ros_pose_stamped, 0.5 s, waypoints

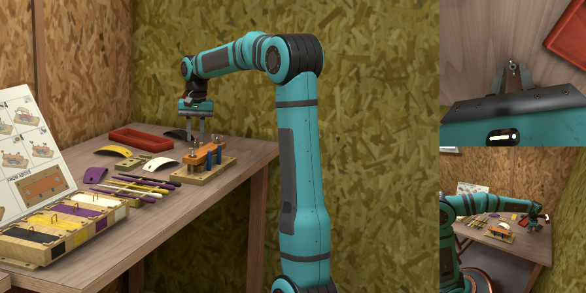R 441 -533 34, 0 0 -100, 99 13 0, 28. Camera 78 1524 590, 13 -95 -27, -99 -14 3
pose: {position: {x: 0.4410, y: -0.5334, z: 0.0335}, orientation: {x: 0.661, y: 0.750, z: -0.001, w: 0.002}}
gripper: {position: 0.0284}

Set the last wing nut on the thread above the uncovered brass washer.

pose: {position: {x: 0.4415, y: -0.5333, z: 0.0144}, orientation: {x: 0.662, y: 0.750, z: -0.001, w: 0.002}}
